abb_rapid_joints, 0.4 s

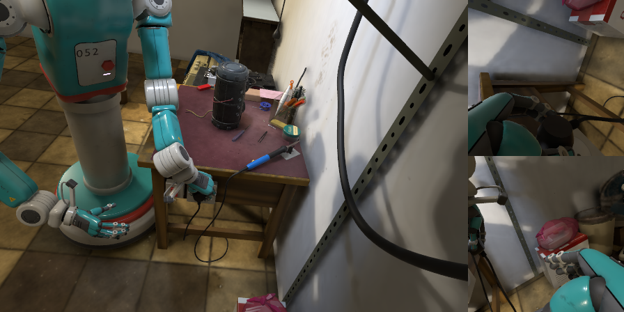R joints 27 38 -60 62 15 37 94, 330 -95 376, 8 94 -34, 100 -8 0, 63, tips 10 -8 81, 14 69 82, 3 70 83, -8 70 80, -19 69 68. L joints 45 -9 -26 58 -31 -90 62, 408 87 397, -32 19 -93, -74 -66 13, 28, tips 10 -9 82, 16 -47 83, 4 -47 83, -6 -29 37, -14 -27 34. Torso joints 18. Camera 749 -223 928, -49 59 -64, 69 71 14
T_ROB_R: MoveAbsJ [26.9,37.5,-60.1,61.9,14.8,37.2,94.4], vmax, fine, tool0;
T_ROB_R: g_MoveTo 63.4;
T_ROB_R: Set_thumb [9.8,-7.6,81.3];
T_ROB_R: Set_index [13.9,69.4,82.1];
T_ROB_R: Set_middle [2.6,69.9,82.7];
T_ROB_R: Set_ring [-8.3,70.1,80.3];
T_ROB_R: Set_little [-18.6,68.6,67.6];
T_ROB_L: MoveAbsJ [45.4,-9.3,-25.8,57.6,-31.3,-90.2,61.6], vmax, fine, tool0;
T_ROB_L: g_MoveTo 27.6;
T_ROB_L: Set_thumb [10.0,-9.3,82.2];
T_ROB_L: Set_index [16.0,-46.7,82.8];
T_ROB_L: Set_middle [3.8,-46.9,82.6];
T_ROB_L: Set_ring [-6.4,-28.5,37.2];
T_ROB_L: Set_little [-14.5,-27.5,33.6];
Set_torso [17.9];

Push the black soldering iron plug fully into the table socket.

T_ROB_R: MoveAbsJ [27.1,37.1,-60.4,61.0,14.8,37.6,94.5], vmax, fine, tool0;
T_ROB_L: MoveAbsJ [45.5,-9.3,-25.9,56.8,-31.3,-89.7,61.9], vmax, fine, tool0;
T_ROB_L: g_MoveTo 12.9;
T_ROB_L: Set_thumb [11.5,-34.9,74.7];
T_ROB_L: Set_index [14.4,-35.2,79.3];
T_ROB_L: Set_middle [3.7,-34.8,77.6];
T_ROB_L: Set_ring [-6.5,-28.3,37.1];
T_ROB_L: Set_little [-14.1,-27.1,34.0];
Set_torso [18.9];
